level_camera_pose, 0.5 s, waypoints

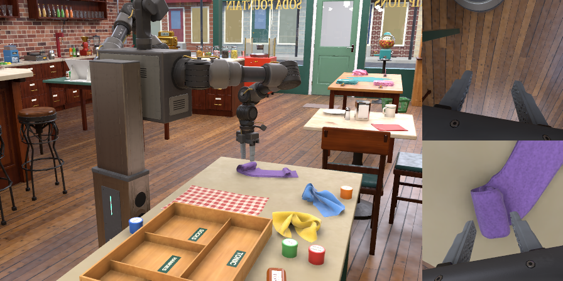R 168 587 1844, 3 100 -6, 58 -7 -81, 51. L -255 409 2156, -1 100 0, -86 0 52, 59. Base. Camera 657, 0 26 96, 100 0 0
R542647711503600494558493419051 L436602789499600500414500552059 B500500500

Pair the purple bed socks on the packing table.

R539653715518595473555468423051 L436602789499600500415499552059
